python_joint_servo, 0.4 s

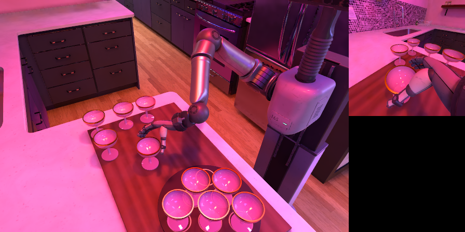R joints 137 33 35 109 62 70 -6, 592 -200 1030, 70 10 -71, 14 -99 0, 81, tips 12 -19 99, 18 97 99, 3 98 101, -11 98 97. Torso joints 751. Base. Camera 869 309 1623, -47 -62 -63, -80 60 0
arm.servo_j([2.390, 0.569, 0.603, 1.906, 1.087, 1.219, -0.105])
arm.gripper.move(0.081)
arm.move_thumb(0.012, -0.019, 0.099)
arm.move_index(0.018, 0.097, 0.099)
arm.move_middle(0.003, 0.098, 0.101)
arm.move_ring(-0.011, 0.098, 0.097)
torso.move(0.751)
base.move(0.000, 0.000, 0.000)

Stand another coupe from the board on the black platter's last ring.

arm.servo_j([2.327, 0.543, 0.597, 1.864, 1.054, 1.196, -0.069])
arm.move_thumb(0.012, -0.013, 0.102)
arm.move_index(0.018, 0.091, 0.104)
arm.move_middle(0.003, 0.093, 0.104)
arm.move_ring(-0.011, 0.094, 0.100)
